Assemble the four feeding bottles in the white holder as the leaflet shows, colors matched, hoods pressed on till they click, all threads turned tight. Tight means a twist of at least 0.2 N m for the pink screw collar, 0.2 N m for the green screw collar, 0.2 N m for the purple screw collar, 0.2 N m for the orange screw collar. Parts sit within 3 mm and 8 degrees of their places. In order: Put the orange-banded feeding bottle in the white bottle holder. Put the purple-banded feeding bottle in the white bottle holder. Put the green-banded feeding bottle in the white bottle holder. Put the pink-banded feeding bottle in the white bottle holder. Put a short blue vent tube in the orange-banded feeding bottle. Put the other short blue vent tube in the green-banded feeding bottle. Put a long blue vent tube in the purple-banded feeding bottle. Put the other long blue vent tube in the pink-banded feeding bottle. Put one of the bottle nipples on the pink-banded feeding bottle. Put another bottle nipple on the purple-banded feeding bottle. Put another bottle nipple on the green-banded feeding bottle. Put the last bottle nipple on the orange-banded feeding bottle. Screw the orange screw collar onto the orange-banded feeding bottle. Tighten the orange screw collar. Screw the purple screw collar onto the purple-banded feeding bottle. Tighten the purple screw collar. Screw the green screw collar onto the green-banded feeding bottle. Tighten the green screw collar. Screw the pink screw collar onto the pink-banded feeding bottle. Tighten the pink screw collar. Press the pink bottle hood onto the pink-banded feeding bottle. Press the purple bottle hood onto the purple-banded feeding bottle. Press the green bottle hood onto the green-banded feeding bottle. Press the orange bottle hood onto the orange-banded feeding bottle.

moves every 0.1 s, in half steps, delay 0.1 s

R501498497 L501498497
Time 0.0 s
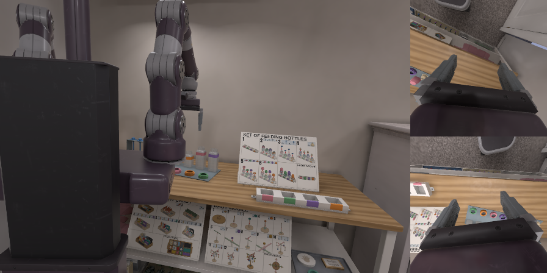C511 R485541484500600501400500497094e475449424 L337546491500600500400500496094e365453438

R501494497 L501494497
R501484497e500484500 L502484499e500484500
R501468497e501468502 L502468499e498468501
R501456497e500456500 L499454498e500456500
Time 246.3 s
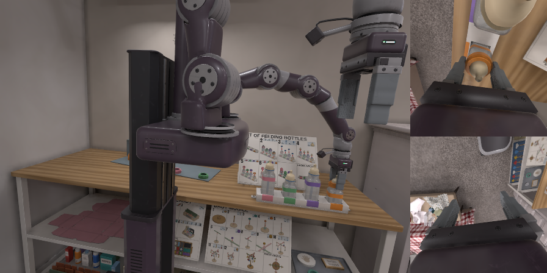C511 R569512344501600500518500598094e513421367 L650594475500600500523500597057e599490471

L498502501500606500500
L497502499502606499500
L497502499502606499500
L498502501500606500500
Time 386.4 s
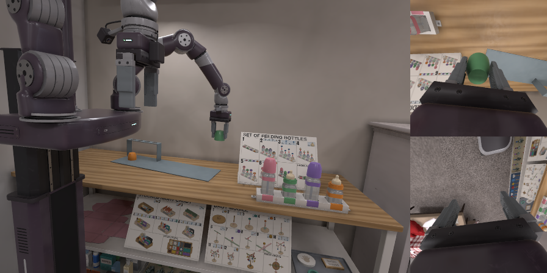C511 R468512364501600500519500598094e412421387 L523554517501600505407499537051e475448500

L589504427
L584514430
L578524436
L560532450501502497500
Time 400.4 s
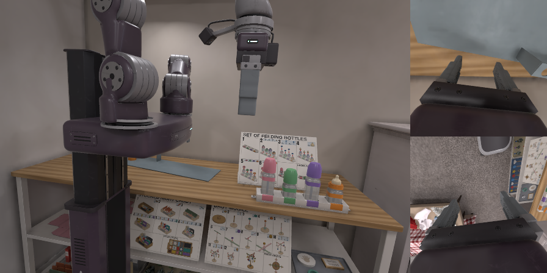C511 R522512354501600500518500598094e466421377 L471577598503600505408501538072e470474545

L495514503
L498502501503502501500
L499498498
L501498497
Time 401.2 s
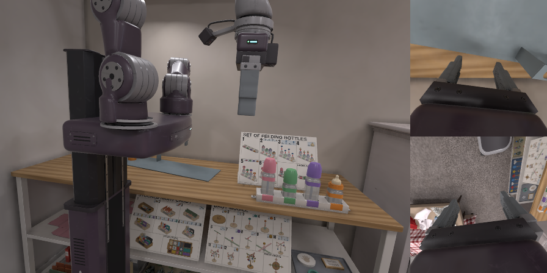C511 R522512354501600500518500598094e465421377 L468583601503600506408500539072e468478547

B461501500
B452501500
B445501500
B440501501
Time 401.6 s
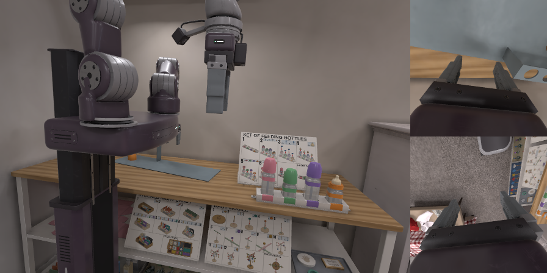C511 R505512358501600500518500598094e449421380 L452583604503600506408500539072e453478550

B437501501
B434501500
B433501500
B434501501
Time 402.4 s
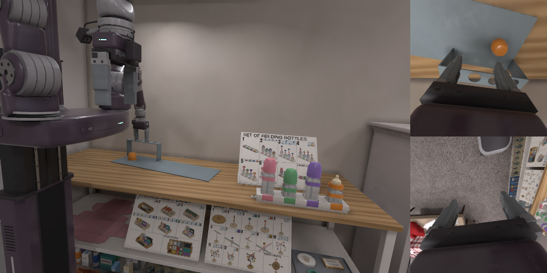C511 R453511368501600500518500598094e398421390 L399583614503600506408501539072e401478560

B465501500
B474500500
B484500500
hold
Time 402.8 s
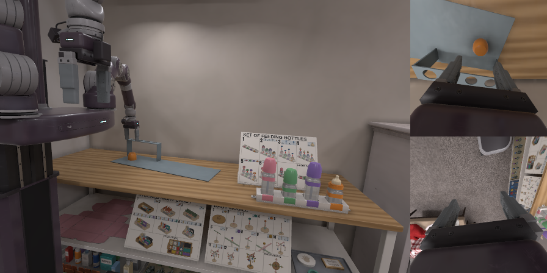C511 R439512371501600500518500598094e383421393 L385583617503600506408500539072e385478563

hold
hold
hold
hold
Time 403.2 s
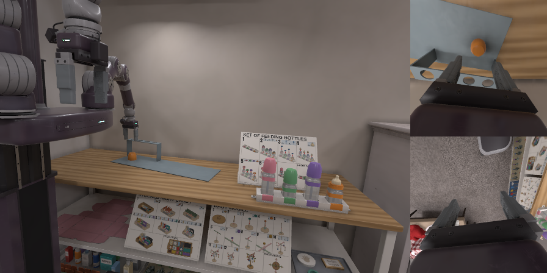C511 R437512371500600500518500598094e381421393 L383583618503600506408500539072e384478563

hold
hold
hold
hold
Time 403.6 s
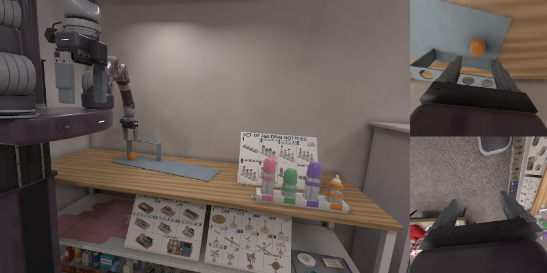C511 R436512371501600500518500598094e381421393 L382583618503600506408500539072e384478563

hold
hold
hold
hold
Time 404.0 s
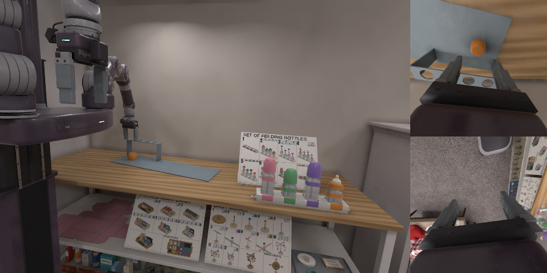C511 R437512371501600500518500598094e381421393 L383583618503600506408500539072e384478563

hold
L502498496
hold
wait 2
L503532498
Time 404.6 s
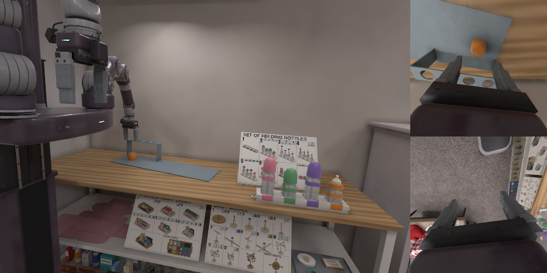C511 R437512371501600500518500598094e381421393 L383583617503600506408500539072e384478563

L506566501
L507586500
L506584501
L503580498
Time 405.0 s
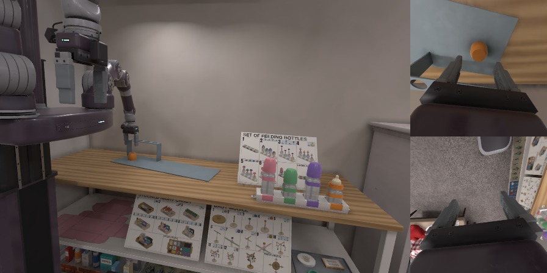C511 R437512371501600500518500598094e381421393 L383592618503600506408500539072e384488565

L501572497
L501558497
L501546497
L501530497
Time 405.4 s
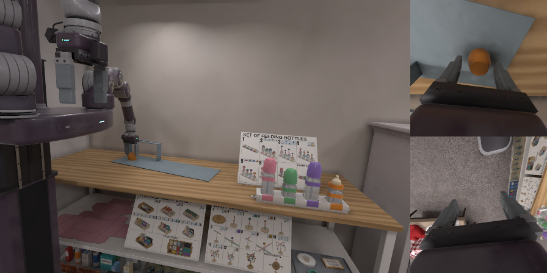C511 R437512371501600500518500598094e381421393 L384608618503600506408500539072e384502567

L500518500
L500506500
L501502497
hold
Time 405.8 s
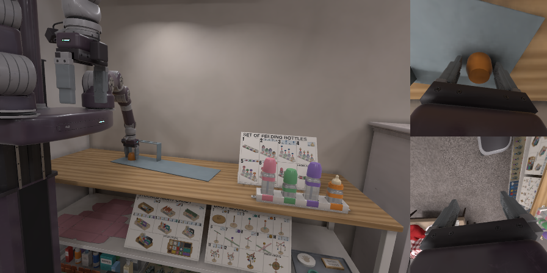C511 R437512371501600500518500598094e381421393 L384615618503600506408500539072e384507566

hold
L501498497500500500460
L501498497500500500460
L499498498500500500460
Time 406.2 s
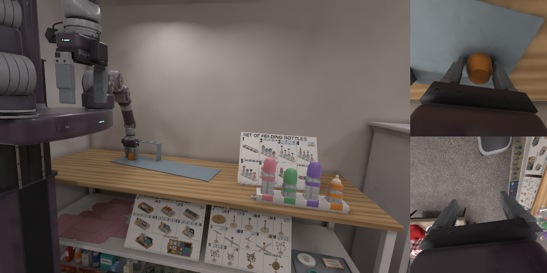C511 R437512371501600500518500598094e381421393 L384615618503600506408500539064e384507566

L499498498500500500490
L499480498500500500490
L501448497500500500490
L506420494500500500490
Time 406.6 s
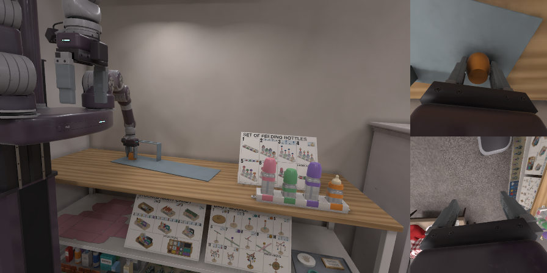C511 R437512371501600500518500598094e381421393 L384612618503600506408500539051e384506566

L515406486
L531406471
L550412452
L564424439
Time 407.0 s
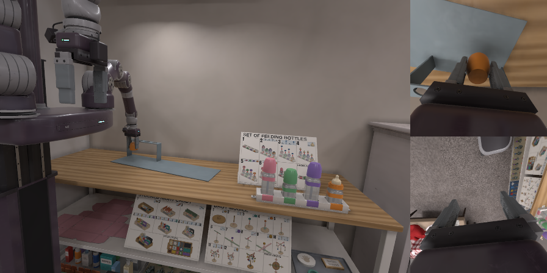C511 R437512371501600500518500598094e381421393 L388594614503600507408500538051e386487565

L572432434
L575440432
L578446428
L578452425
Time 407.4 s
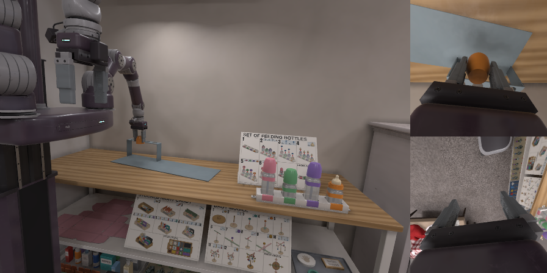C511 R437512371501600500518500598094e381421393 L403581601502600507408500539051e395469558

L580454424497500499500
L582458423
L582460423496500498500
L582462423
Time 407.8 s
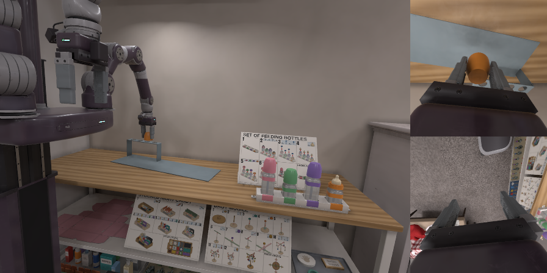C511 R437512371501600500518500598094e381421393 L421572586502600506408500538051e406457548

L583464422
L583468422
L582470420497502499500
L582470420
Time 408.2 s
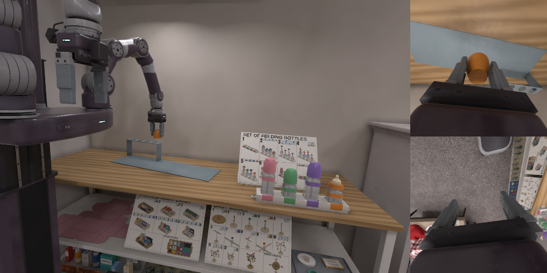C511 R437512371501600500518500598094e381421393 L436565572503600506408500538051e416449537

L585472421497500499500
L586474423
L583476422498500501500
L583476422500500500500
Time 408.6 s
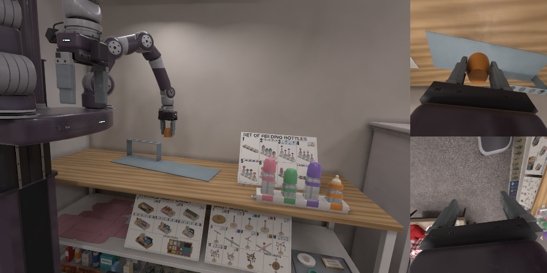C511 R437512371501600500518500598094e381421393 L456559555502600505408500539051e424445526

L585478421
L585482421
L584484419
L587484420
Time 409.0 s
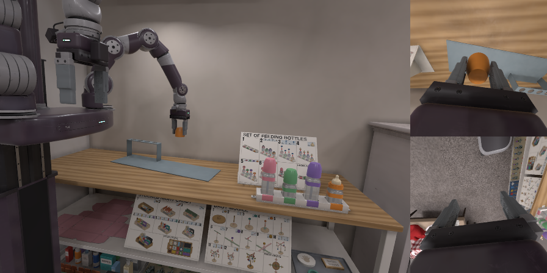C511 R437512371501600500518500598094e381421393 L472556541501600506408499539051e433445516

L587486420
L587490420
L585494421501500497500
L585498421
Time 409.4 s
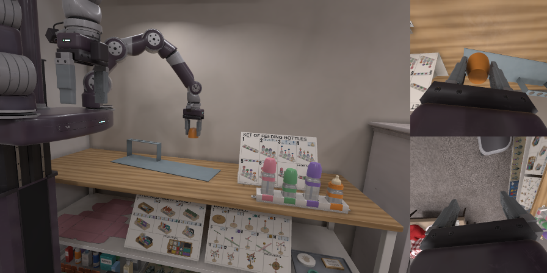C511 R437512371501600500518500598094e381421394 L490554525501600506408499539051e442448507

L585502421
L582512423
L576524429
L559532444500500496500
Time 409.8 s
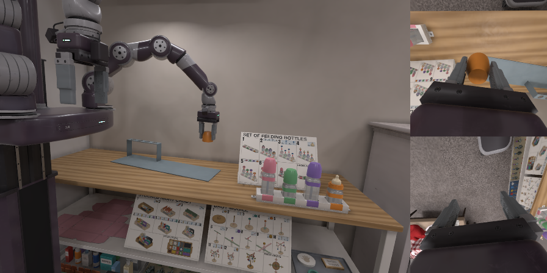C511 R437512371501600500518500598094e381421394 L510555507501600506408498539051e452456498

L534536464
L514528482
L503514493
hold
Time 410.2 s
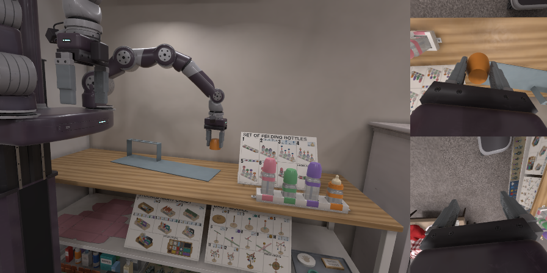C511 R437512371501600500518500598094e381421394 L517562501502600507408500539051e458465494

hold
hold
hold
hold
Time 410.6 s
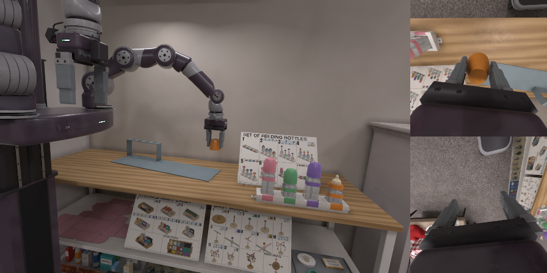C511 R437512371501600500518500598094e381421394 L517562501503600506408500539051e458465494

L497498502
hold
hold
hold
B501500500
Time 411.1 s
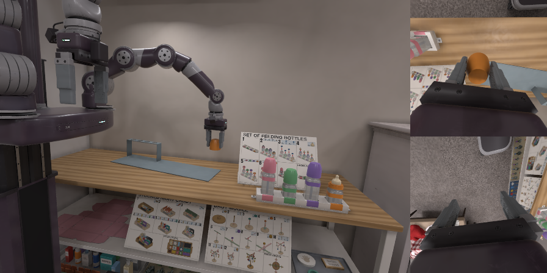C511 R437512371501600500518500598094e381421394 L517562501503600506408500539051e458465494

B506500500
B513500500
B521500500
B527499499
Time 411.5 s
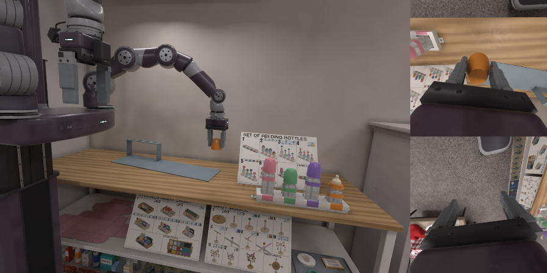C511 R440512370501600500518500598094e383421393 L520562501503600506408501539051e461466494

B534499499
B540499499
B545499499
B550499499
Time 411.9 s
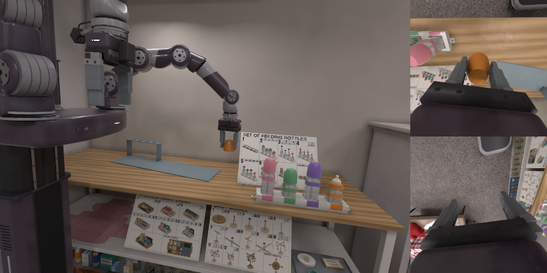C511 R452512368501600500518500598094e397421390 L533562498503600506408500539051e474466491

B555499499
B559499499
B562498498
B565498498
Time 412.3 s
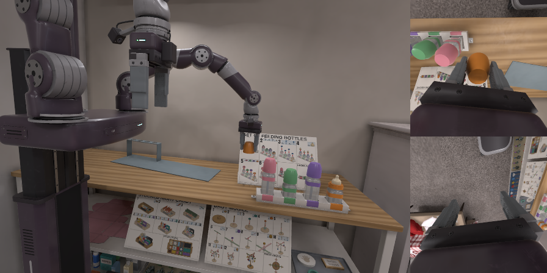C511 R478512362501600500518500598094e419421386 L559562492503600506408500539051e497466486

B566499499
B567499499
B567498498
B567498498
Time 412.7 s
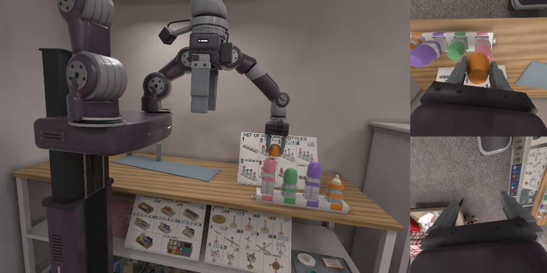C511 R505512356500600500519500598094e446421380 L586562485503600506408500540051e524466480

B566499499
B563499499
B560499499
B557499499
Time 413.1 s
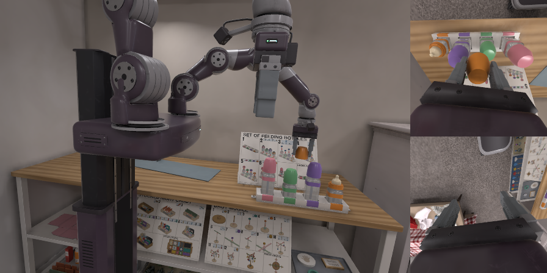C511 R532512350500600500519500598094e472421375 L614562479503600506408500540051e551465474

B552499499
B547499499
B542499499
B536499499
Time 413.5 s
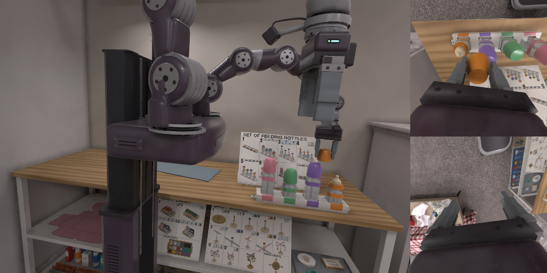C511 R552512346500600500519500598094e494421370 L635562474503600506408500540051e573465469

B530499499
B523499499
B516500499
B509500500
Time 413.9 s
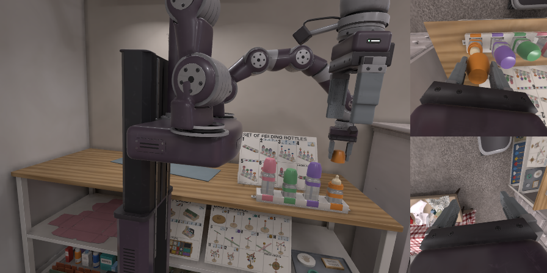C511 R564512343500600500520500598094e506421367 L646562471503600506409500541051e586465466

hold
hold
hold
hold
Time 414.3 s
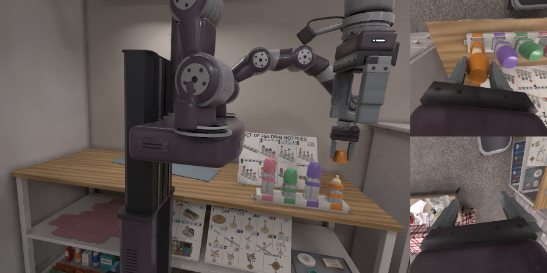C511 R564512343501600500520500598094e509421367 L647562471503600506409500541051e588465466

L502500499
hold
hold
hold
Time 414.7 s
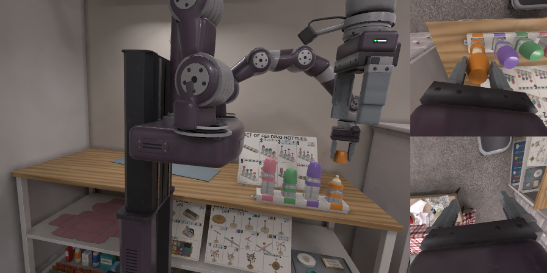C511 R565512343500600500520500598094e509421366 L648562471503600506409500541051e589466466

hold
hold
hold
L504530507500498500500
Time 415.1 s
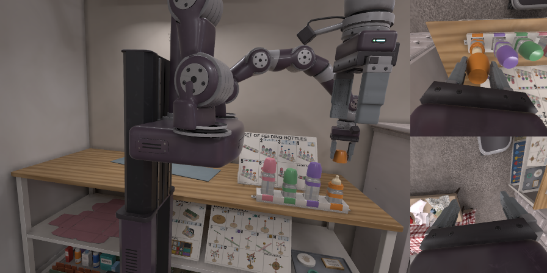C511 R565512343501600500520500598094e509421366 L647562471503600506409500541051e588465466

L510558512
L510570515500498500500
L509564513
L504554507501498497500
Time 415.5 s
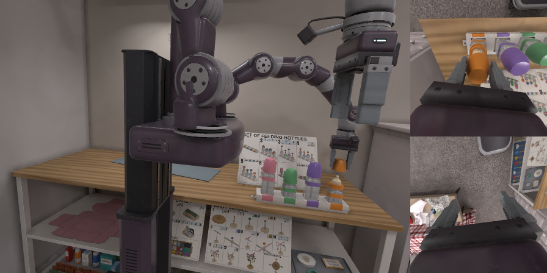C511 R565512343501600500520500598094e509421366 L649574473502600506408499539051e592474467

L501542502
L497532499
L497522499
L497512499
